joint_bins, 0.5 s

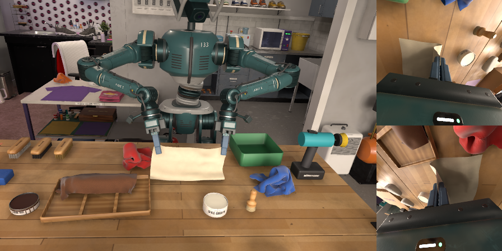R joints 79 41 -93 101 66 -61 -27, 526 -118 108, 35 23 -91, -93 0 -36, 2. L joints 83 37 -97 102 64 -68 -20, 519 126 108, 35 -7 -93, 94 0 35, 2. Torso joints 495. Base. Camera 1352 -60 604, -90 5 -43, 3 100 6

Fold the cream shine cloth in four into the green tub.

108 137 114 168 47 123 184 2 107 140 114 170 54 132 181 0 128 128 128 128
